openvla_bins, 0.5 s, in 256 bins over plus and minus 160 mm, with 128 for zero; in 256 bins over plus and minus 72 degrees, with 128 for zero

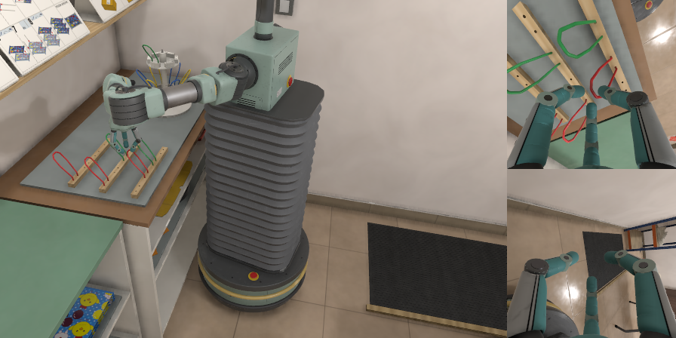R 251 -8 2218, 75 34 56, 58 7 -81, 45, tips 0 -31 147, 27 15 146, -27 16 147. L -456 -77 1526, -5 80 60, 98 15 -12, 24, tips 0 20 147, 17 -10 146, -17 -10 146. Base. Camera 1781, 5 -80 -60

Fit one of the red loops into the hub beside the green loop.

128 128 128 128 128 128 81 128 128 128 128 128 128 128 128 128 128 130 129 128 128 128 40 128 126 128 126 129 128 130 128 128 128 128 128
